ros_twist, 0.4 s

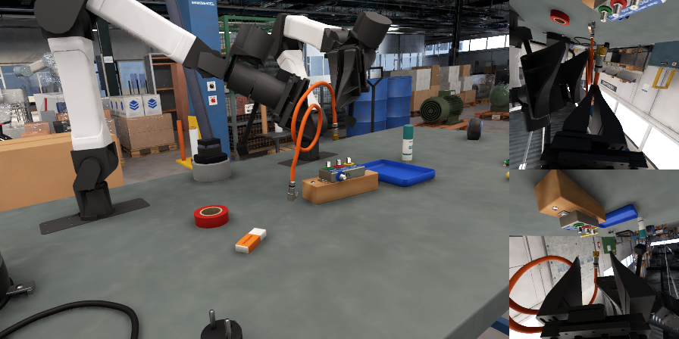R 285 85 126, 51 72 -47, -82 57 -1, 52. L 316 127 178, 31 -90 -30, 94 33 0, 6. Camera 763 -390 241, -79 55 -26, 58 81 -7

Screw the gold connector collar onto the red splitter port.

right_twist: {linear: {x: 0.000, y: 0.000, z: 0.000}, angular: {x: 0.00, y: 0.00, z: 0.00}}
right_gripper: {position: 0.052}
left_twist: {linear: {x: 0.000, y: 0.000, z: 0.000}, angular: {x: 0.00, y: 0.00, z: 0.00}}
left_gripper: {position: 0.000}
